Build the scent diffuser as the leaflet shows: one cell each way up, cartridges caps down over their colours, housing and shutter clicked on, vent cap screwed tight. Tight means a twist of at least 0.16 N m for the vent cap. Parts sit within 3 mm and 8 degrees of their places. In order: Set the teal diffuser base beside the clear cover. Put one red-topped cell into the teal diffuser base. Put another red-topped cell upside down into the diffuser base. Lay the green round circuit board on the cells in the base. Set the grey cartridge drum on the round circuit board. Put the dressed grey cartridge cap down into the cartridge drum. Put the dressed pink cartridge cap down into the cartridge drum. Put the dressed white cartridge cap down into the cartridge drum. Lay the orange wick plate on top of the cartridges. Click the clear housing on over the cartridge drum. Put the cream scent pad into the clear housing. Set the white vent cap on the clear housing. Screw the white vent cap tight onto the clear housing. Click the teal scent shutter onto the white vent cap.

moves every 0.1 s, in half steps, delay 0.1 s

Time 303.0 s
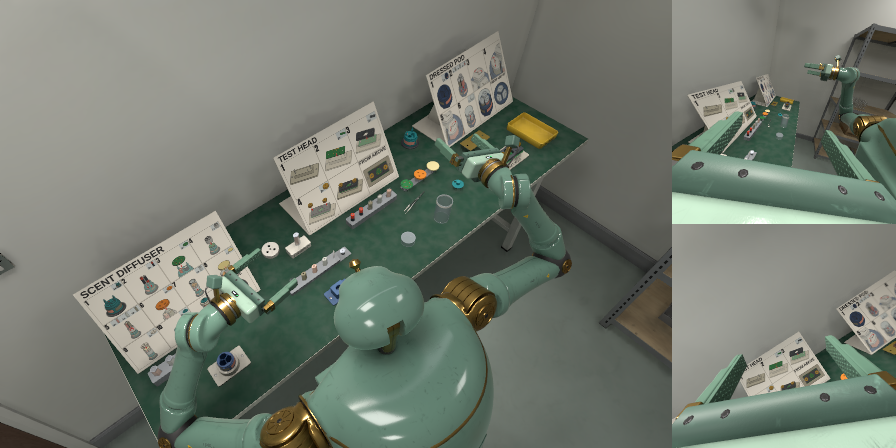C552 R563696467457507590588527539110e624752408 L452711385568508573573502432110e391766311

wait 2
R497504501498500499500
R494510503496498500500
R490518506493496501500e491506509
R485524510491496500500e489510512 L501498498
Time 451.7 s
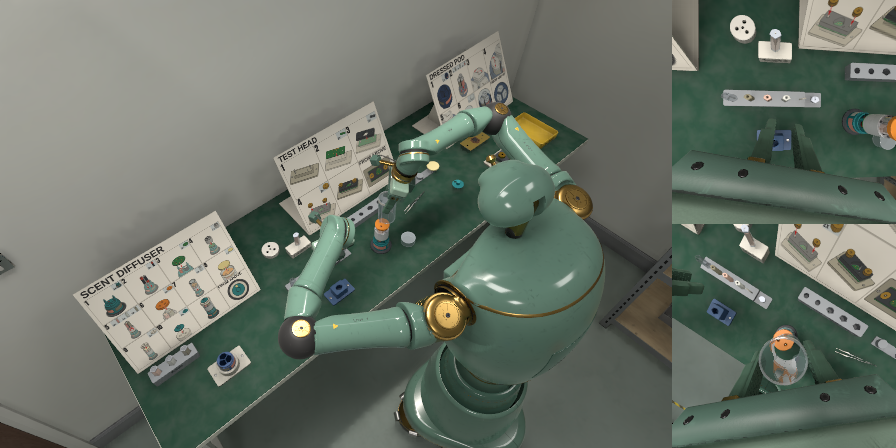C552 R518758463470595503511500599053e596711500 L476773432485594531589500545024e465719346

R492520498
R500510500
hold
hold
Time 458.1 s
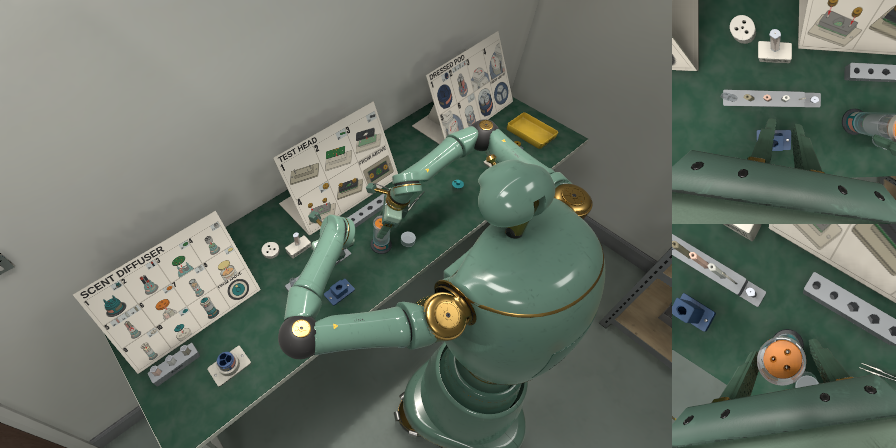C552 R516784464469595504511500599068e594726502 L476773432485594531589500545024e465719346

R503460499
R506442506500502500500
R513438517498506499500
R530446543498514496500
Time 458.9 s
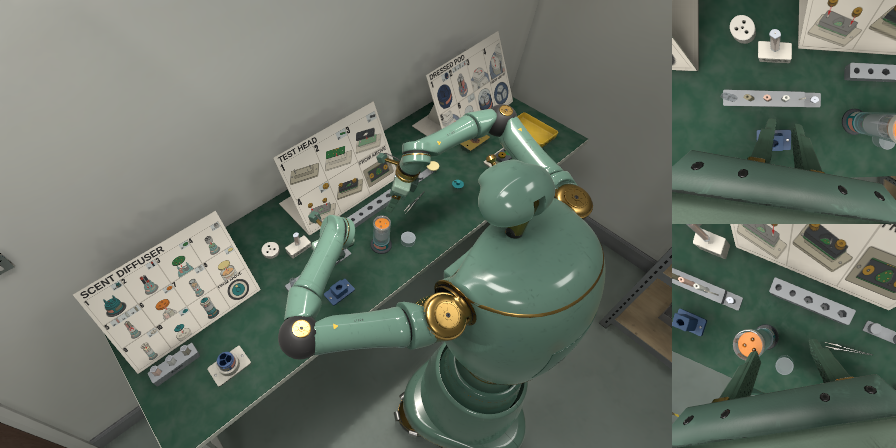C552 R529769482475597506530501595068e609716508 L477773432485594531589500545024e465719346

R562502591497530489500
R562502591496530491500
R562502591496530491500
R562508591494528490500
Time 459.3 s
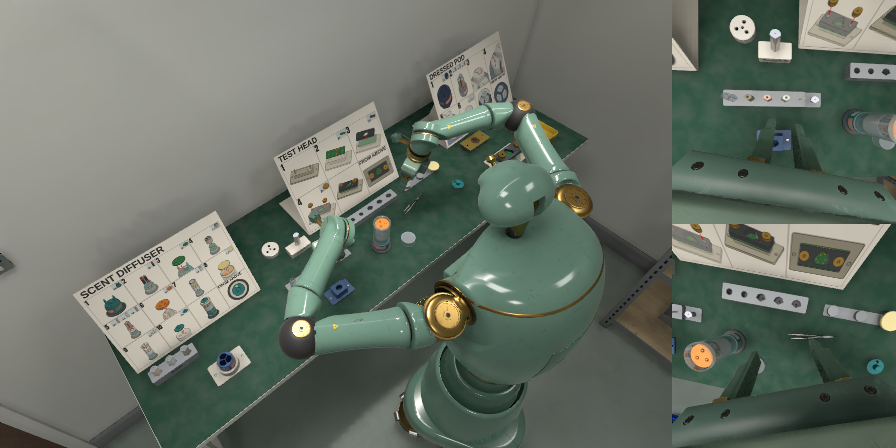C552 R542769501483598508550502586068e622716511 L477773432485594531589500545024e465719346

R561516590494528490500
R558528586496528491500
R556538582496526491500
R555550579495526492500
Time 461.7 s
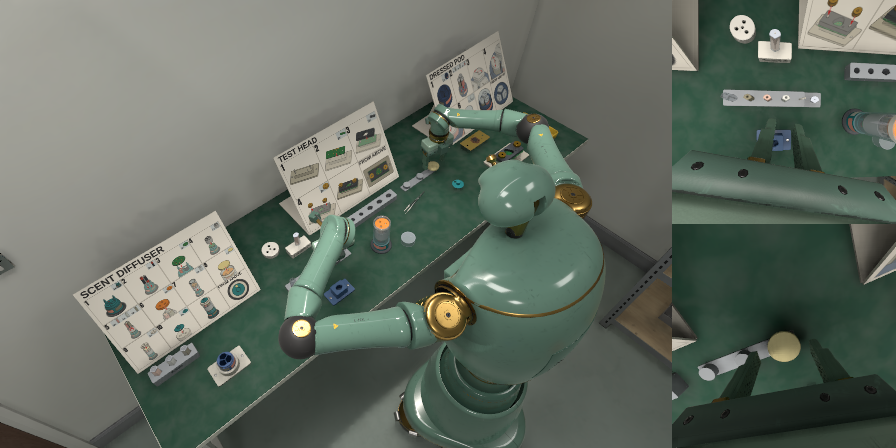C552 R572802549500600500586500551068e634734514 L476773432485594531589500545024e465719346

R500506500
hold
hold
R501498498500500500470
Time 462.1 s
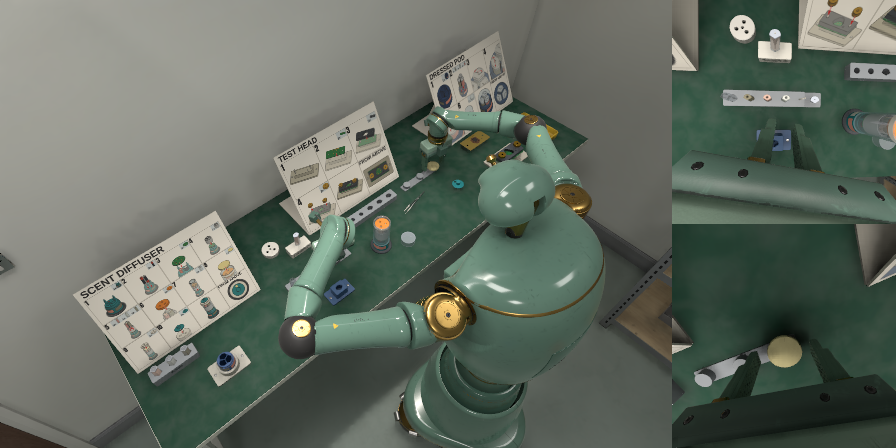C552 R571804549500600500586500551068e634734514 L476773432485594531589500545024e465719346

hold
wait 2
R500500500
hold
hold
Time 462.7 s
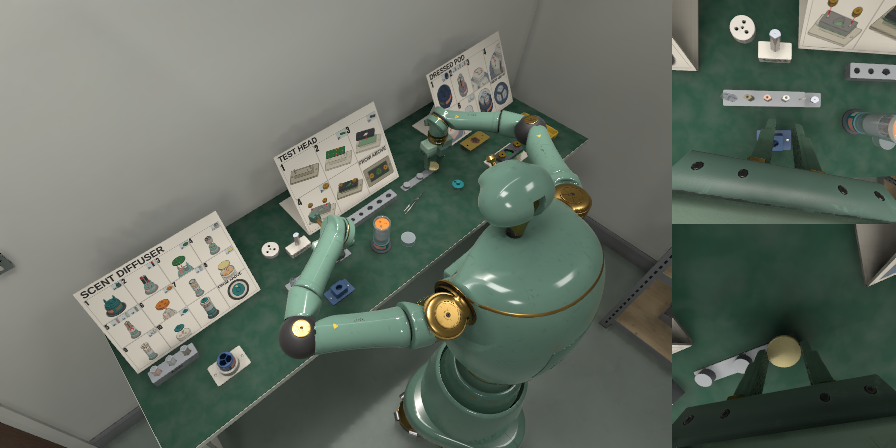C552 R571804549500600500586499551045e634734514 L476773432485594531589500545024e465719346

R499482495500498500500
R494462487
R479444464500494500500
R467436443500490500500
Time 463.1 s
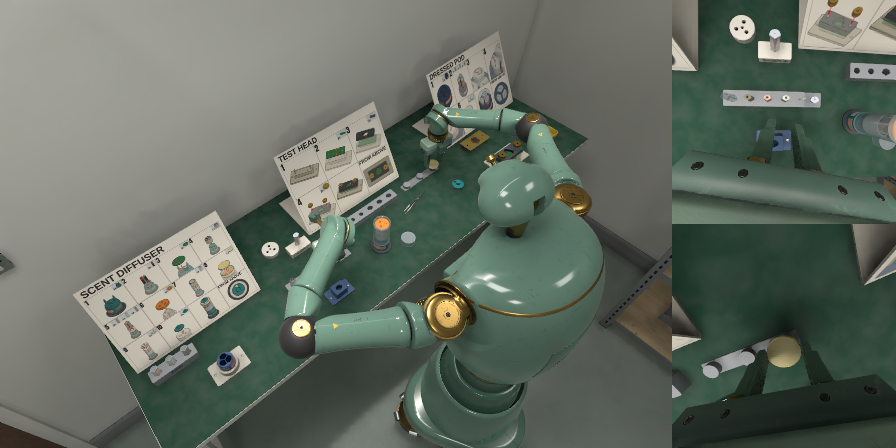C552 R569797545500600500585500553045e634730514 L477773432485594531589500545024e465719346

R459430429500488500500e488456497
R456428425497488501500
R454426424497488501500
R454426424498488499500
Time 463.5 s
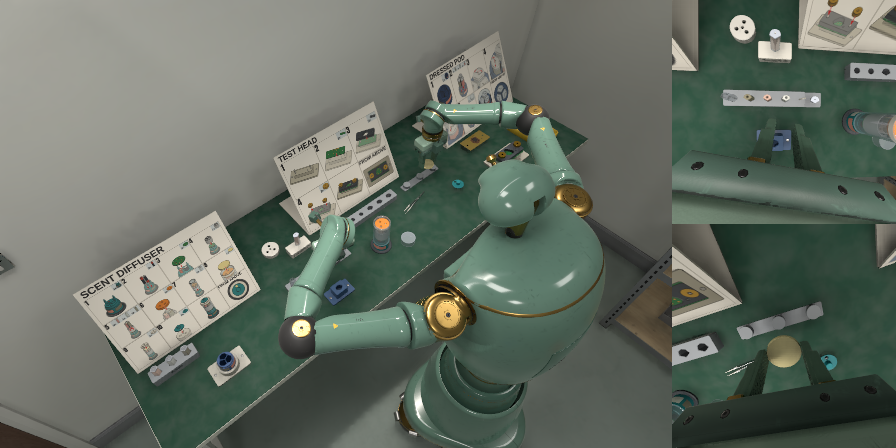C552 R560782530500600500580500560045e631722513 L476773432485594531589500545024e465719346

R454430421500488500500
R451436418500486500500
R449450414500486500500
R445464409498486499500
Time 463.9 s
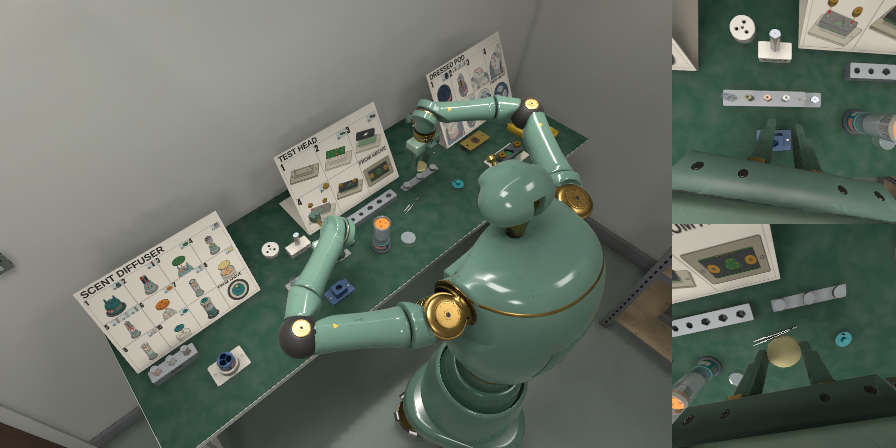C552 R550769513500600501574499567045e623714511 L477773432485594531589500545024e465719346

R442480405497484501500
R443490403499484502500
R443496403499484502500
R442498402500484500500
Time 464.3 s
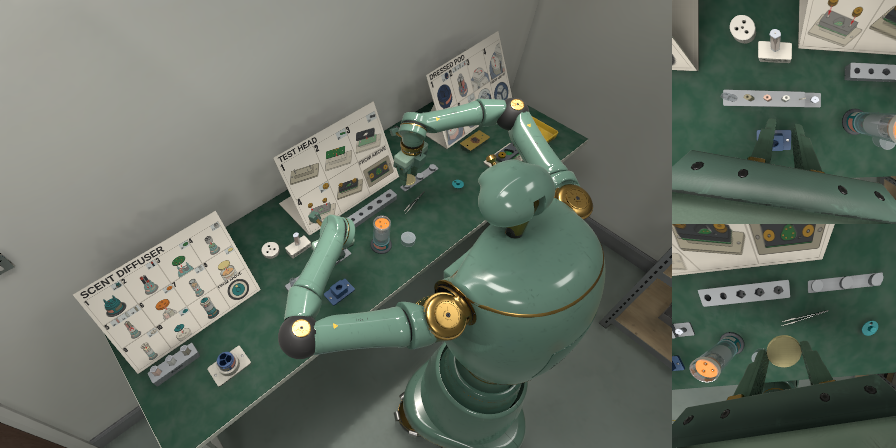C552 R538766493500600501566499575045e609712507 L477773432485594531589500545024e465719346

R442500402500484500500
R443500403499484502500
R446506407499486502500
R451512415499486502500
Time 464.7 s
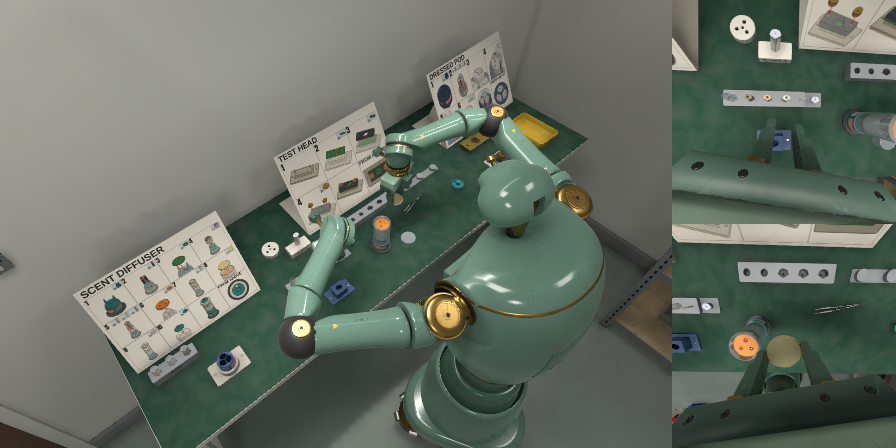C552 R526767473501600501557499582045e593712499 L476773432485594531589500545024e465719346

R462526435499490502500
R474536457499494502500
R487532478
R497520493500498500500
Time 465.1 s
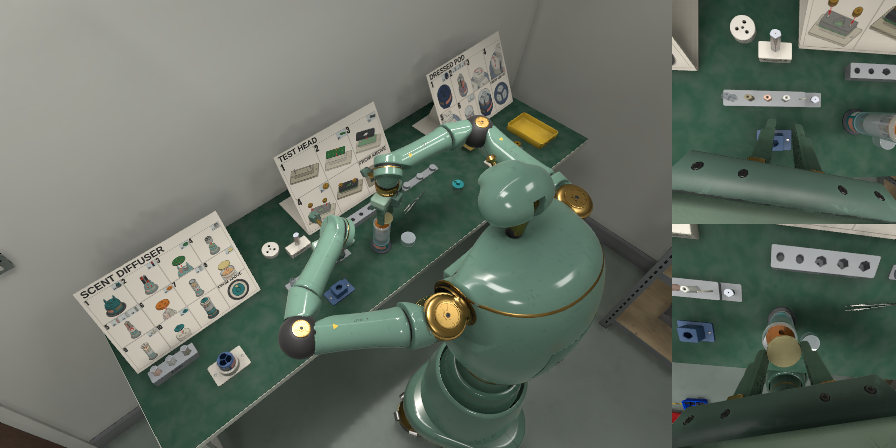C552 R519773462500600500553500585045e585716494 L476773432485594531589500545024e465719346

R501508498
hold
R500500500
hold
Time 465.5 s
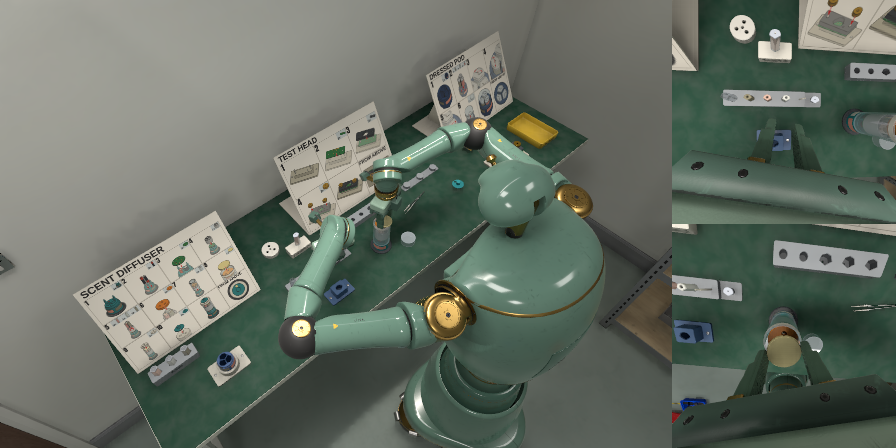C552 R519774462500600500552500585045e585716494 L476773432485594531589500545024e465719346

hold
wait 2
R495502504
R490504506503500499500
R491506504
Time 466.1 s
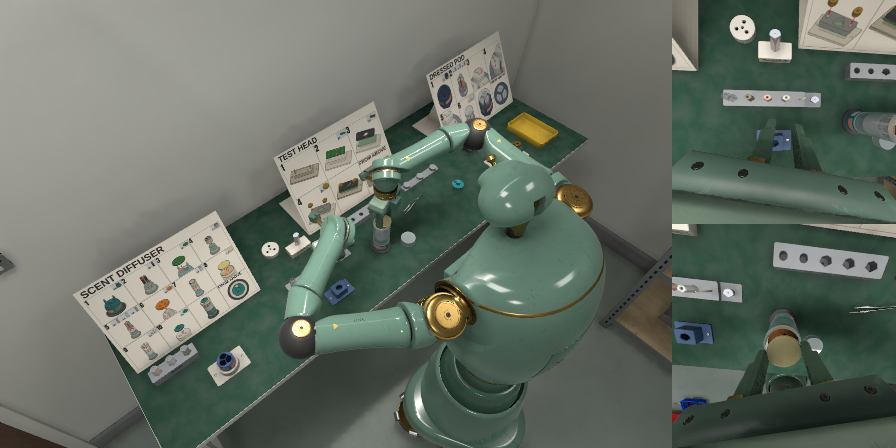C552 R518775463501600501552499585045e584717493 L476773432485594531589500545024e465719346

R496506502
R500508500
R502506501
hold
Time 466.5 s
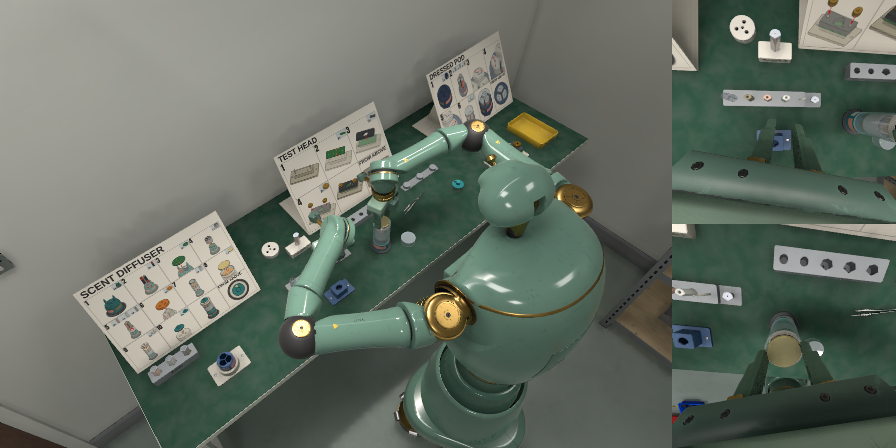C552 R517777463501600501552498585045e584717493 L476773432485594531589500545024e465719346

R500500500
R501500498
hold
R501500498500500500524
hold
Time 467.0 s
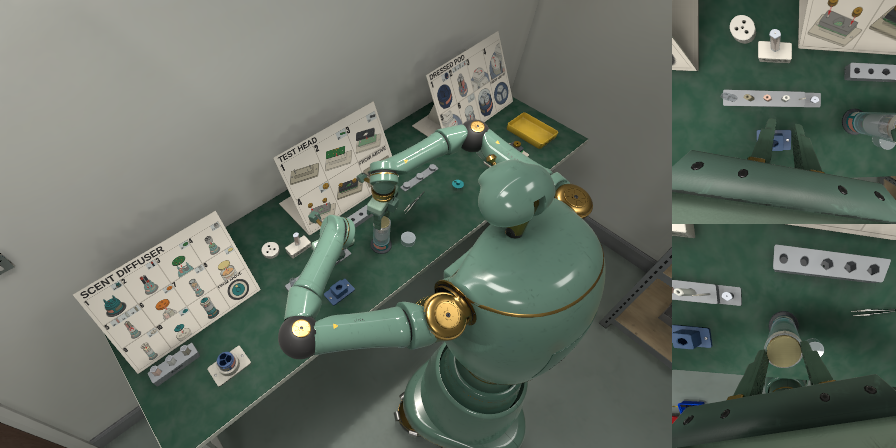C552 R517777463501600501552498585065e584718493 L476773432485594531589500545024e465719346

hold
hold
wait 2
R507484504
R516472512501502503500
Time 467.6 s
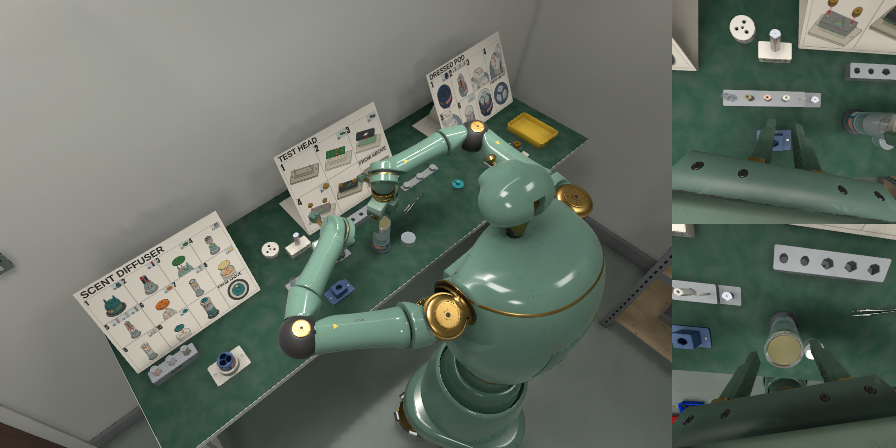C552 R518776464501600501552498585069e584717493 L476773432485594531589500545024e465719346

R541474533503504507500
R565486555506504510500
R581492567507504511500
R586492570507506511500
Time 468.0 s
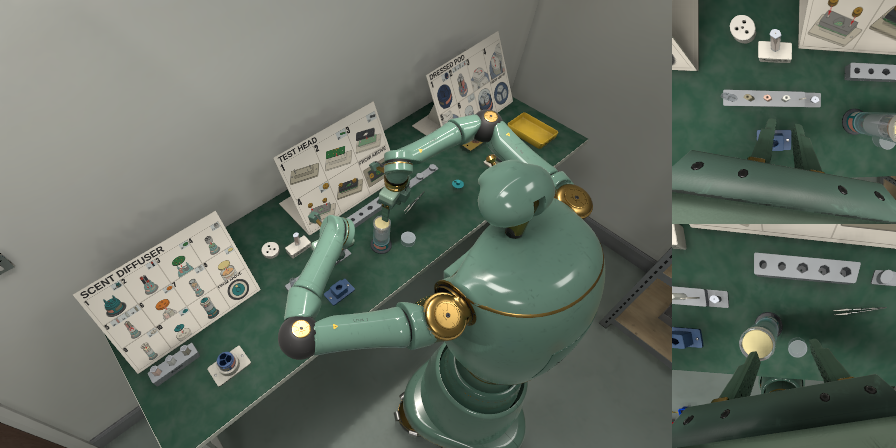C552 R530772474494600505554499584069e599714503 L476773432485594531589500545024e465719346

R586492570507506511500
R588492571508506510500
R588492571508506510500
R588492571508506510500
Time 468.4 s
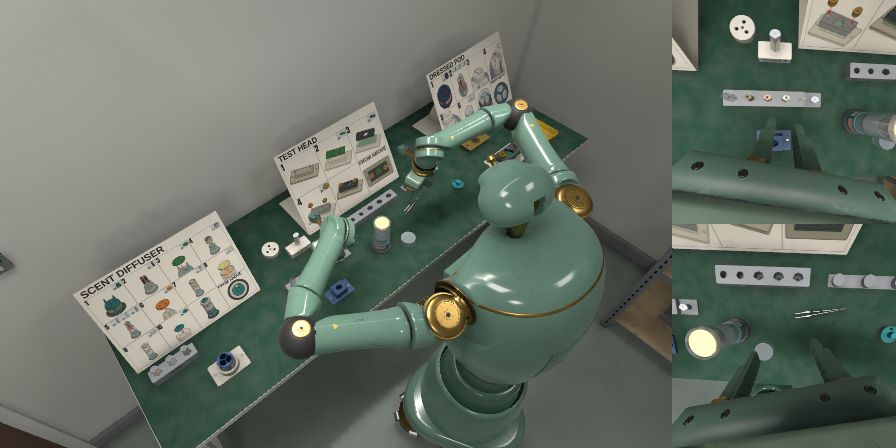C552 R548771489486598511558500581069e623714511 L476773432485594531589500545024e465719346

R589492569508506510500
R588492571508506510500
R585492569508506510500
R581492567508504510500
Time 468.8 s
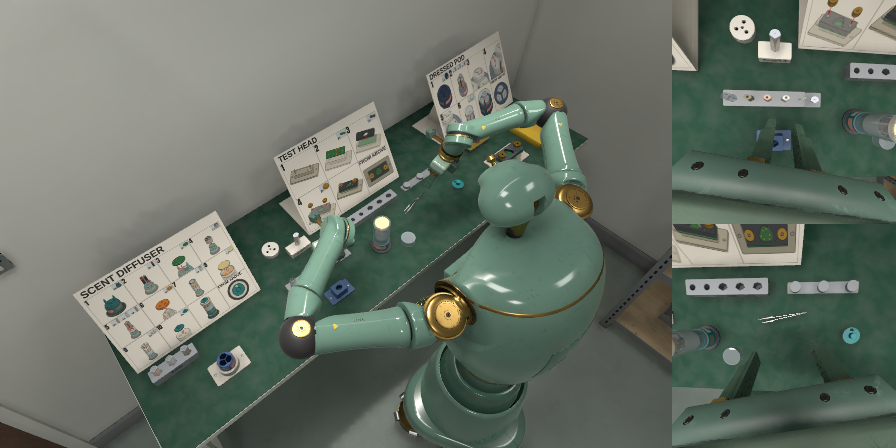C552 R566769503478596517561500579069e649717511 L477773432485594531589500545024e465719346

R569494555507504509500
R554494542506504506500
R535496528505502503500
R520498517
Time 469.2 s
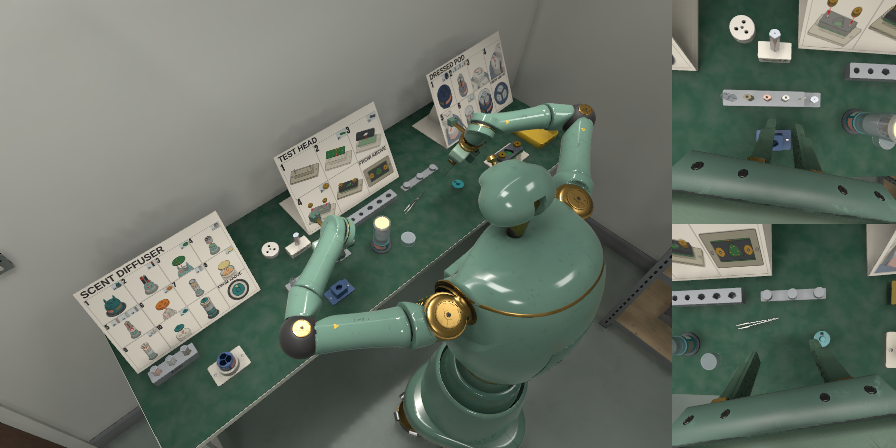C552 R577768513473594521563500578069e665721507 L477773432485594531589500545024e465719346

R509500508500502500500
R503498502500502500500
hold
hold
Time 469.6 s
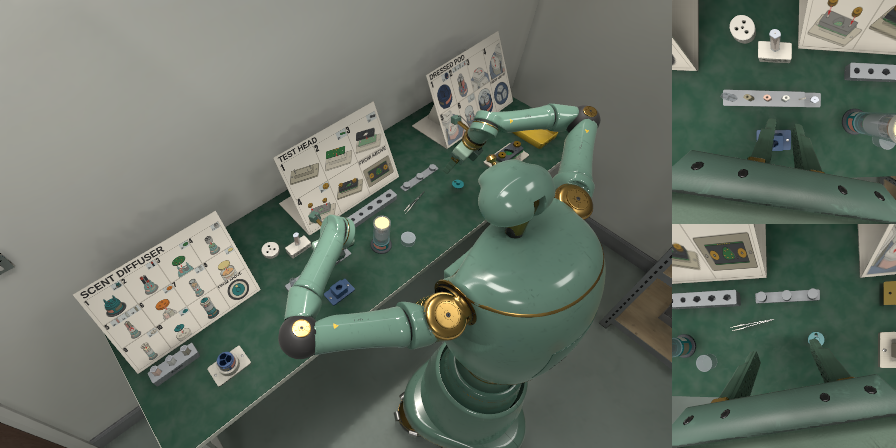C552 R579768514473594522563500577069e666721507 L477773432485594531589500545024e465719346

hold
B502502500
B507505500
B511508499
B515511499
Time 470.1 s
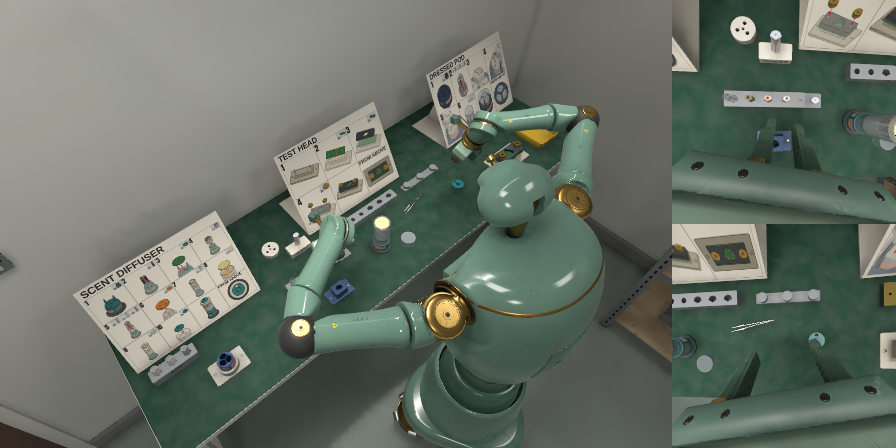C552 R577768514473594522563500577069e663721508 L475773433484594531589500545024e462719347

B519514499
B522516499
B525518499
B526519499
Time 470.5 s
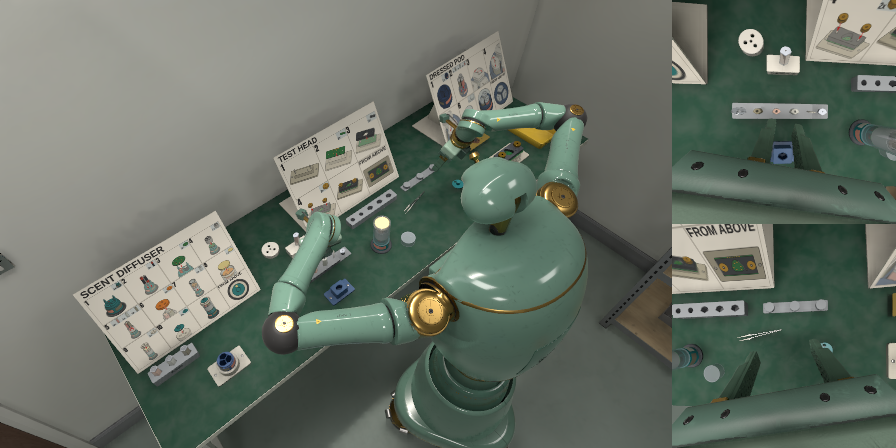C552 R567768517474594522564500577069e652721511 L465773436485594531589500545024e451719350

B526519499
B526519499
B525518499
B522516499
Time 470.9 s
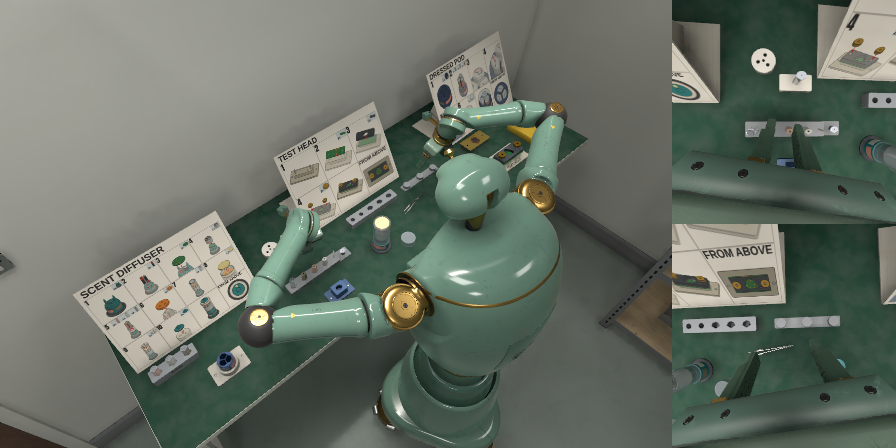C552 R554768521474594522564500577069e640721514 L452773440485594531589500545024e438719354

B519514499
B516512499
B512509499
B507505500
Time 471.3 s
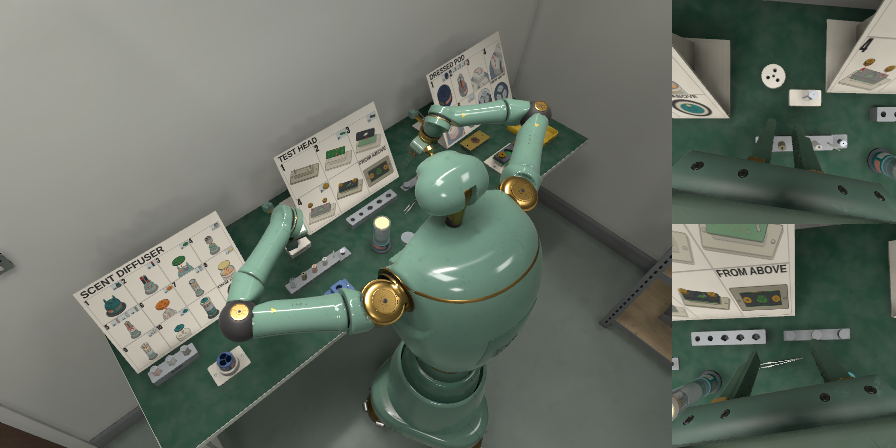C552 R545768523474594522564500577069e632721516 L442773443485594531590500544024e430719357

hold
hold
hold
hold
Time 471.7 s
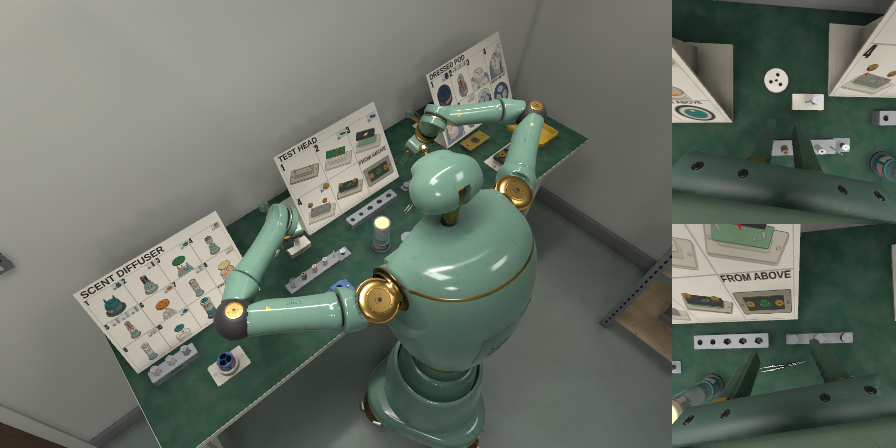C552 R544768524474594522564500577069e631721516 L441773443485594531590500544024e429719357

L491514508495492497540
L482528519490484494540
L471544530486478492540
L465554535484472488527
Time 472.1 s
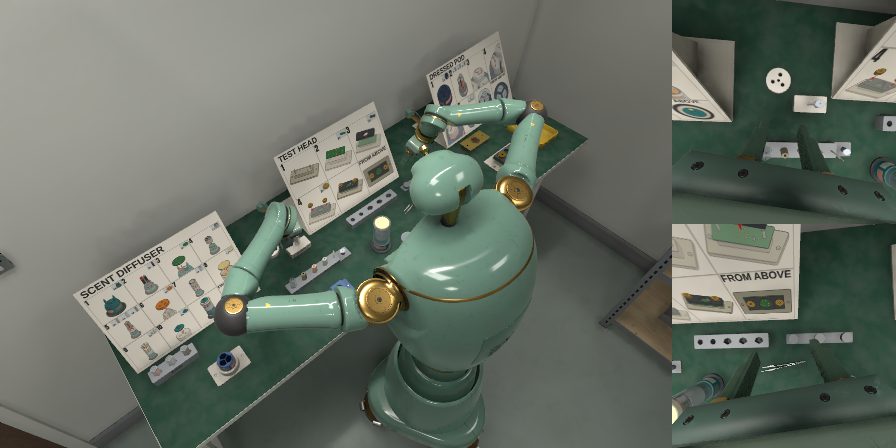C552 R544768524474594522564500577069e631721516 L439777446486596525586499551064e428719364

L464556537482470487500
L464556537483470485500
L465558540483470485500
L466558538484470484500
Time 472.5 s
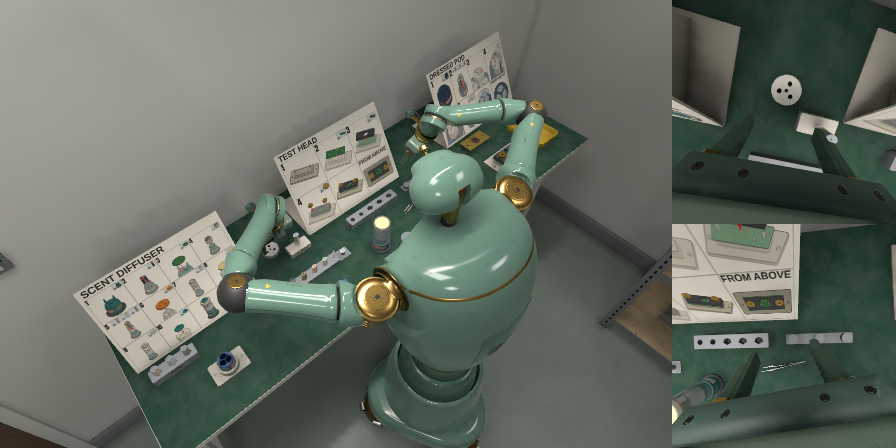C552 R544768524474594522564500577069e631721516 L431789454492599510573499568080e428722380

L472552532486474487500
L480546523492480491500
L488532512
L495520504
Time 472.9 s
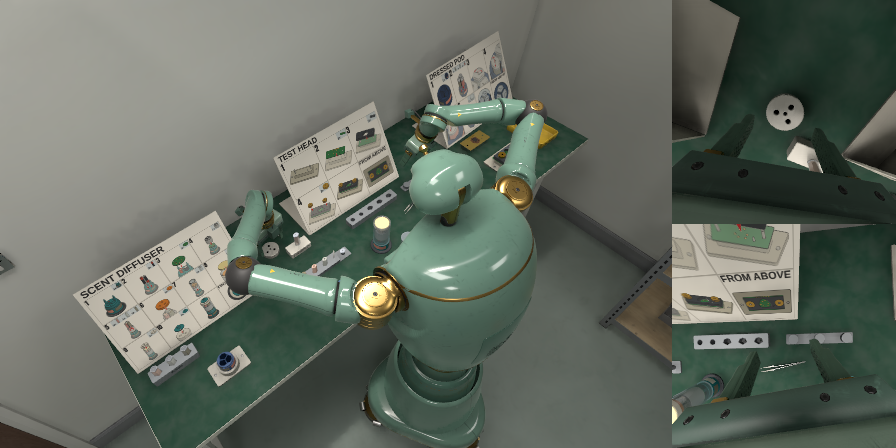C552 R544768524474594522564500577069e631721516 L426800460500600500560500580080e429728390

hold
L500502500500500500500
hold
hold
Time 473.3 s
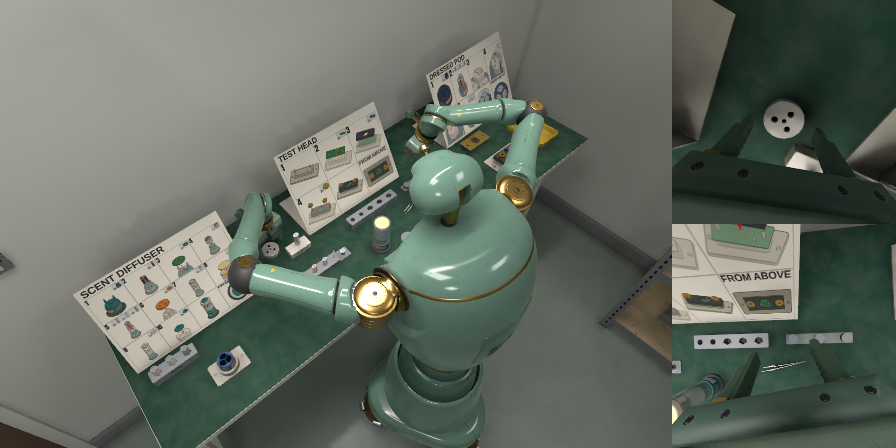C552 R544768524474594522564500577069e631721516 L425802460500600500560500580080e429729391

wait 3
L497508501
L495516501502498501500
L496520500
L498520499
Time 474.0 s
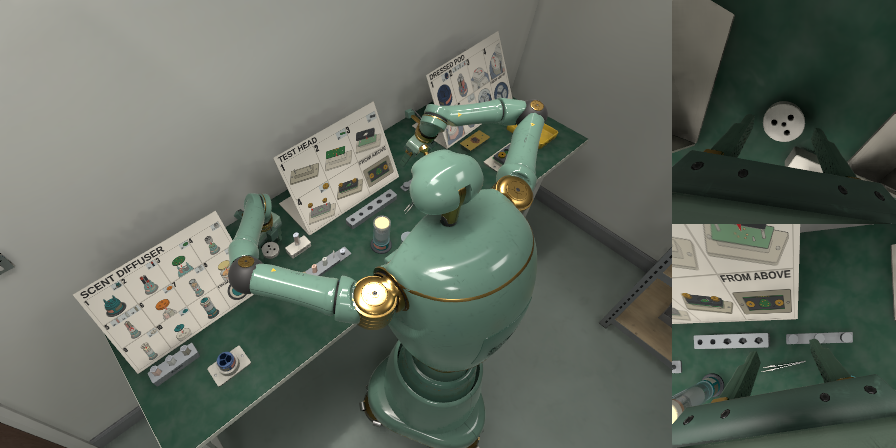C552 R544768524474594522564500577069e631721516 L424805461500600500560500580080e429730391

L501516498
L503510499
hold
L500502500
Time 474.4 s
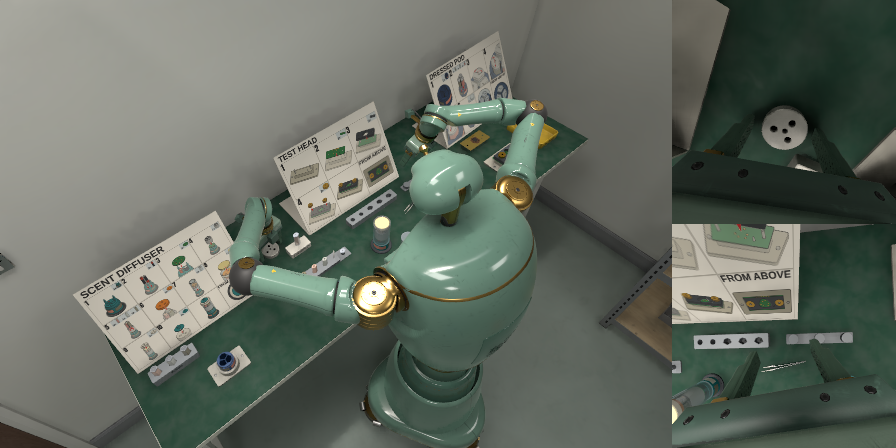C552 R544768524474594522564500577069e631721516 L424808461500600500560500580080e429732391

L500500500
hold
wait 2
L501498498500500500467
hold
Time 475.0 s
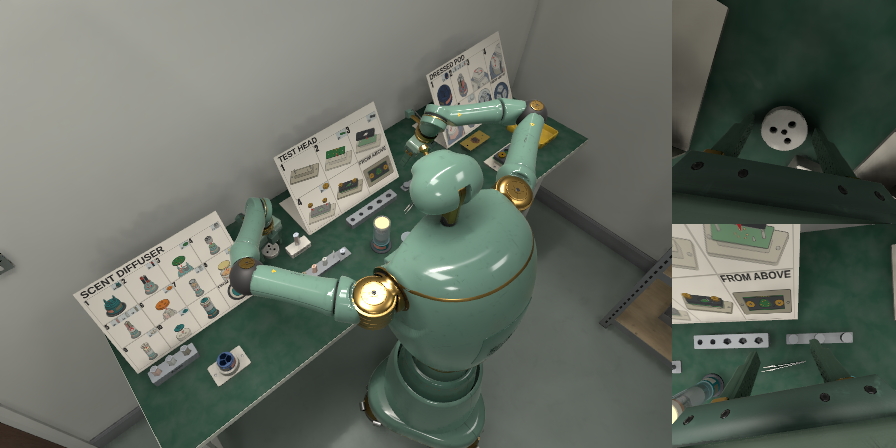C552 R544768524474594522564500577069e631721516 L424808461500600500560500580080e429732391

hold
hold
hold
hold
L502482501
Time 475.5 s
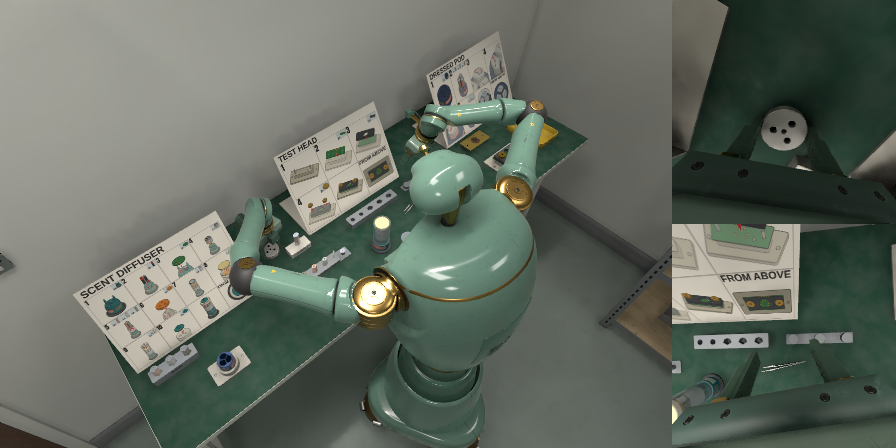C552 R544768524474594522564500577069e631721516 L424808461500600500560500580059e429732391

L504460500
L513436501
L523418504500498500500
L542412508500494500500
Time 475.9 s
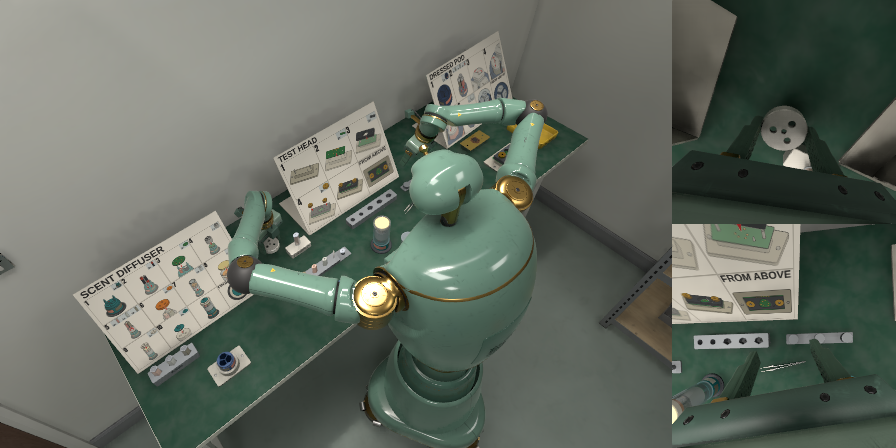C552 R544768524474594522564500577069e631721516 L427796461500600501559500581059e429726390

L558418511498494499500
L578434513498492499500e511460520
L591448518498490499500e514464527
L597458520500490500500
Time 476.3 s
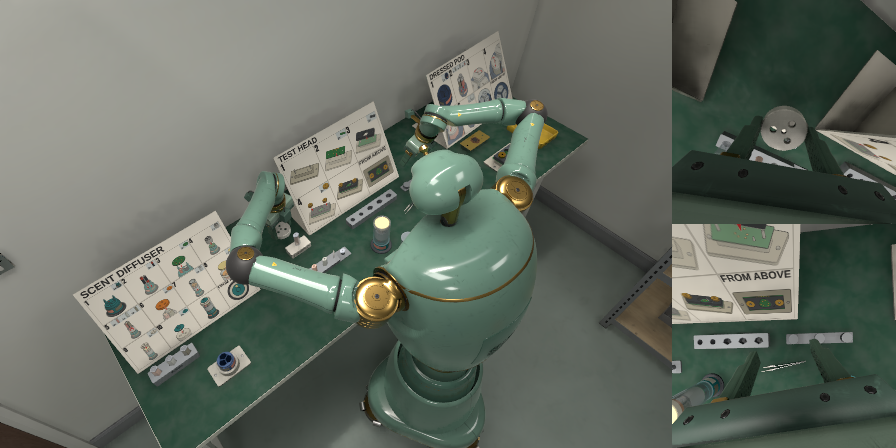C552 R544768524474594522564500577069e631721516 L442781464499600500554500584059e431717393

L600460519500490500500
L596462519499490497500
L587462518499490497500
L571466513500492500500
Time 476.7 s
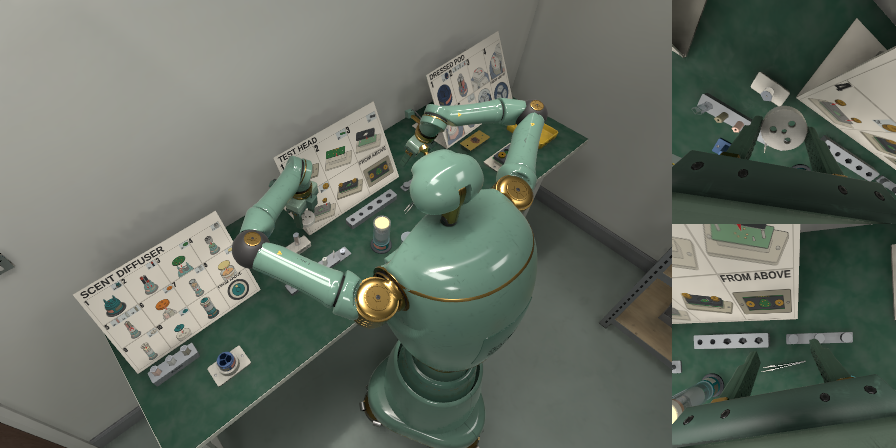C552 R544768524474594522564500577069e631721516 L462773468500600500547500588059e435713401

L555470509500494500500
L534478506
L519486504
hold
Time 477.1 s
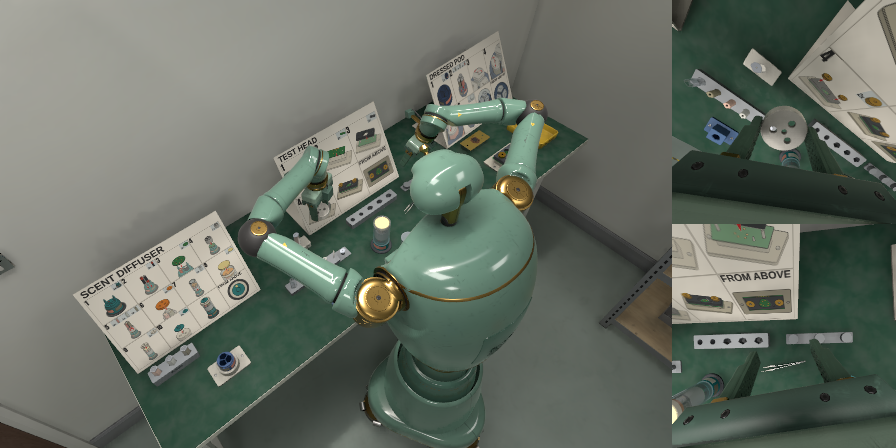C552 R544768524474594522564500577069e631721516 L470768470499600500545500589059e438710405

L503498499
hold
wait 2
B495496500
B487490500
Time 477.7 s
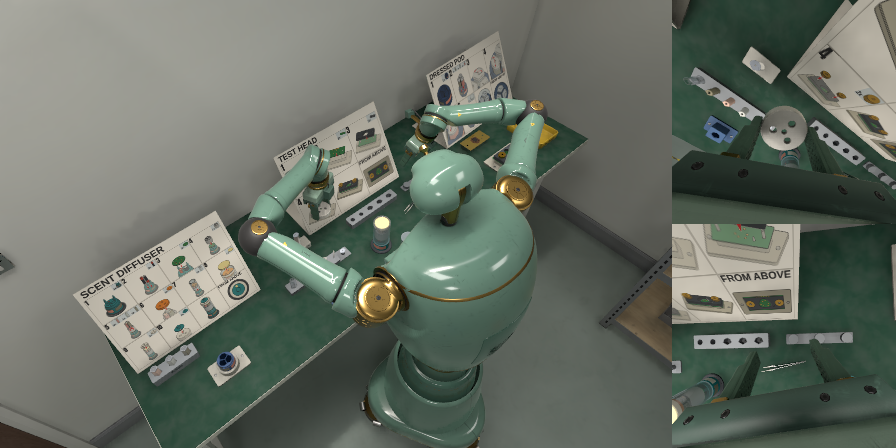C552 R544768524474594522564500577069e632721516 L470768470500600500545500589059e439710405

B477483500
B470478500
B464474501
B462472501
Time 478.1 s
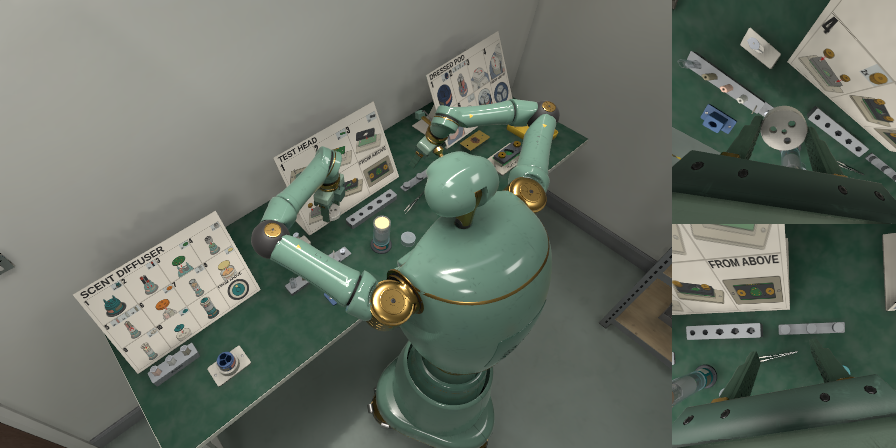C552 R557768520474594522564500577069e646721512 L483768466500600500545500589059e453710401

L501498498 B462472500
B465475500
B471479500
B479484500
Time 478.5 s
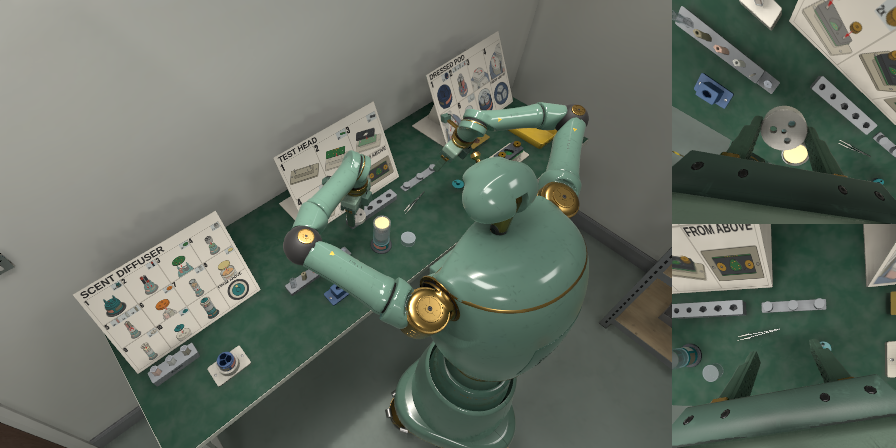C552 R575768515473594522564500577069e663721507 L501768461499600500545500589059e471710396

B489491500
hold
hold
hold
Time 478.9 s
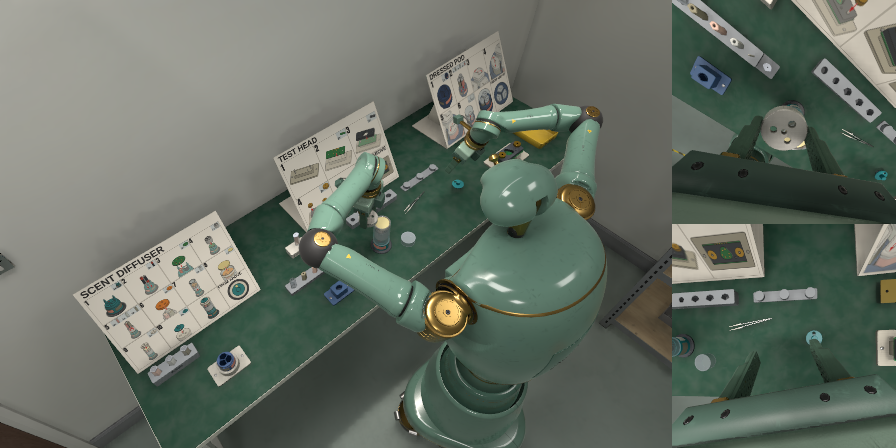C552 R580768514474594522564500577069e667721506 L506768460499600500545500589059e474710395

hold
hold
hold
R497500498500498500516 L503500499
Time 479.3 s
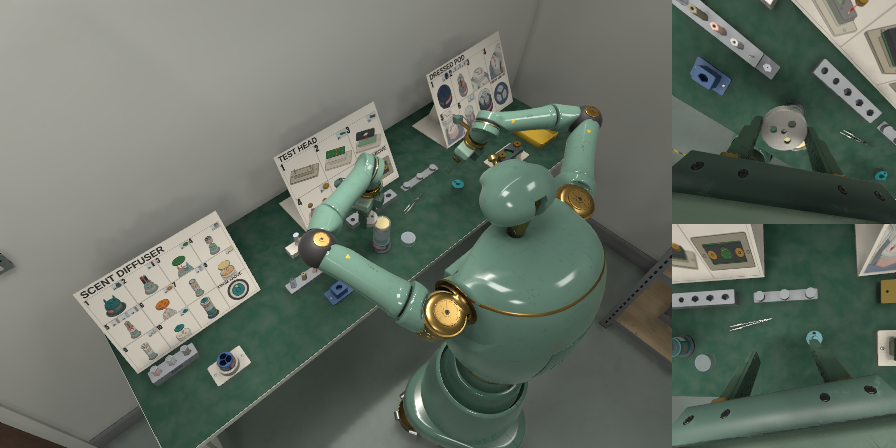C552 R580768514474594522564500577069e667721506 L506768460500600500545500589059e474710395

R486504492503488506500 L513502501500498500500
R474508485506478510500 L529506503
R466510483506472513500 L544512507500496500500
R461512480507468516500 L553516508501494498500
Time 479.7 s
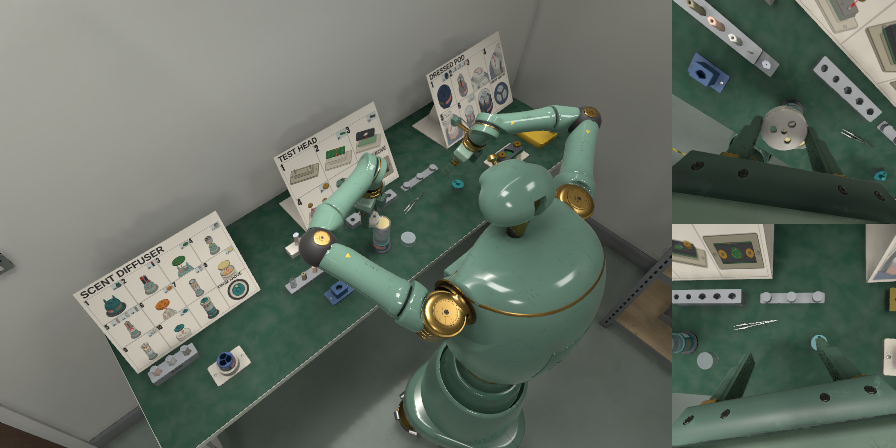C552 R576769512467592521555501583085e666723507 L510769460499600500544500590059e475711399

R461512480506468517500 L547518507501494498500
R462512478506468517500 L535518504
R460512477506466517500 L520514502
R460512477503466518500 L507510500
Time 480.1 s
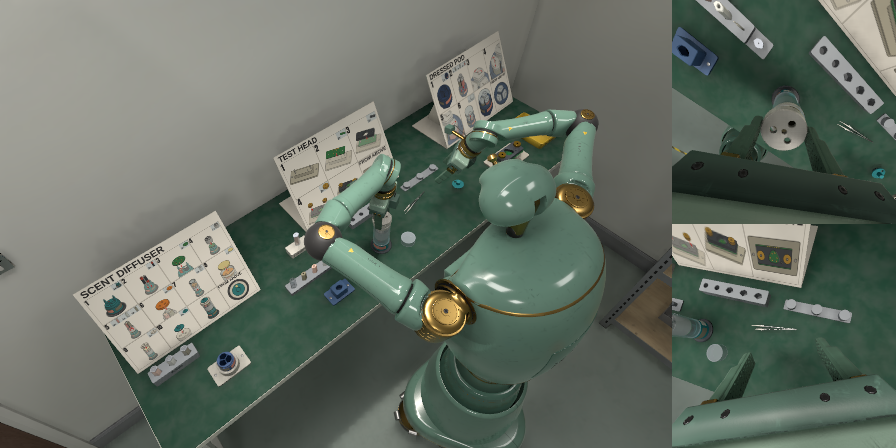C552 R567772508452587515534502594085e666726508 L519773462500600500541500591059e477713403

R460512477503468518500
R461512475502468517500 L500500500
R461512475502466517500
R463510476501466519500
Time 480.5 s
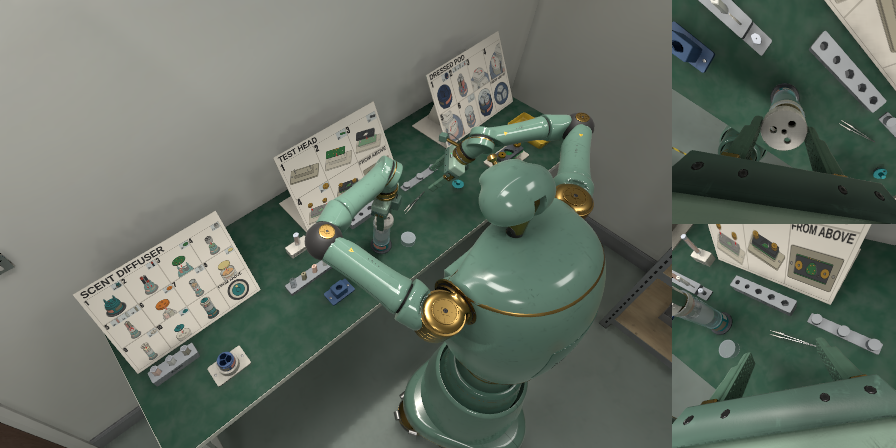C552 R559775503440580504510503599085e664730508 L519774462500600500541500591059e477713403

R463512476499468518500
R462512473499468518500
R462512473496468519500
R464510474496468519500e480514507
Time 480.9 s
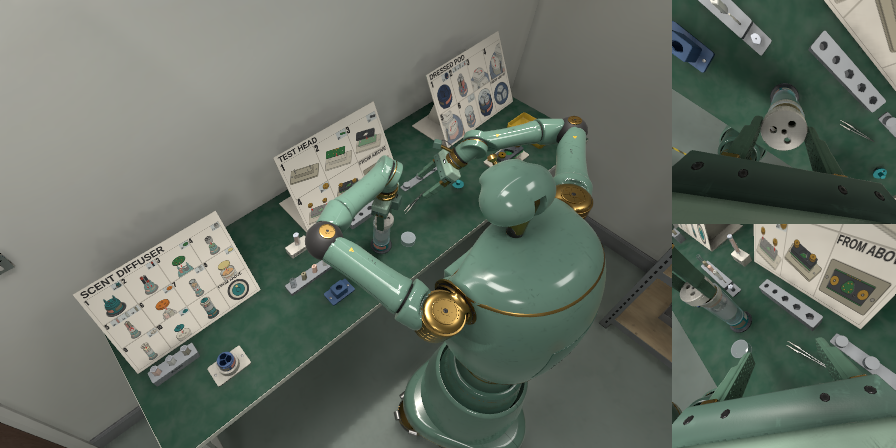C552 R551778497431571488486504599085e661734510 L519774462500600500541500591059e477713403

R467510474496468519500e475518506
R467510474496468519500
R467512474494466518500
R467512474495466516500
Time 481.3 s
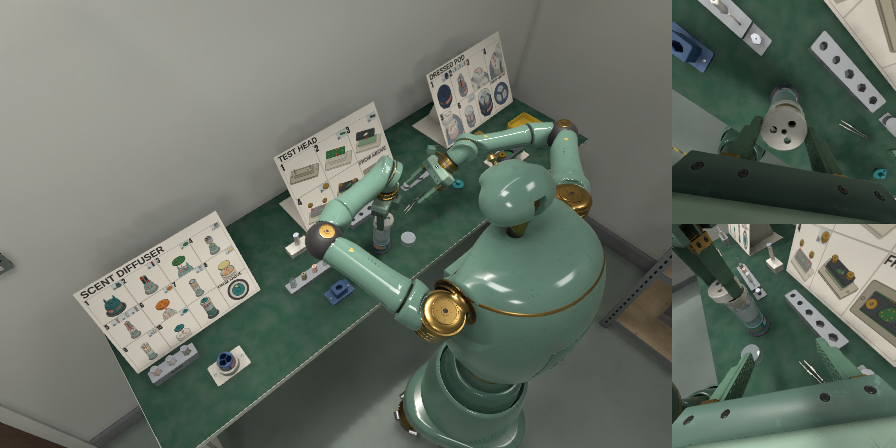C552 R543780492428562468462504593085e655740511 L519774462500600500541500591059e477713403

R467512474494468515500
R467510474491468516500
R467510474491468516500
R469512473491468516500
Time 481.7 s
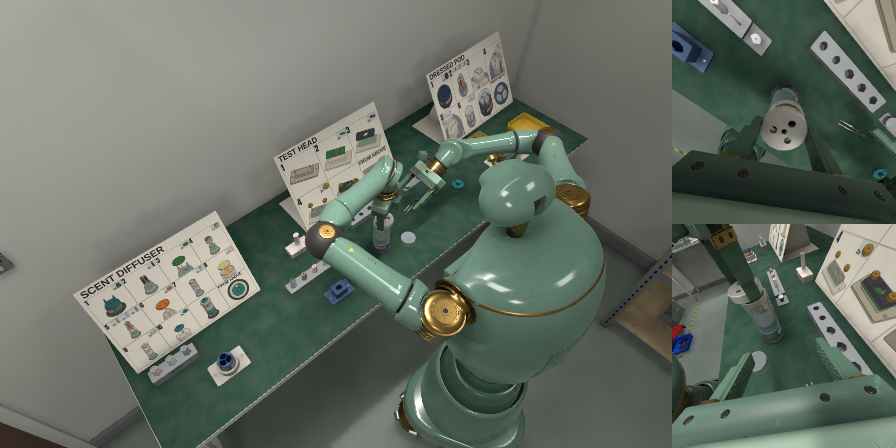C552 R536783487432551448441503581085e645748512 L519774462500600500541500591059e477713403

R469512473489468515500
R469510473487468514500
R469510473488468512500
R470510476488468512500
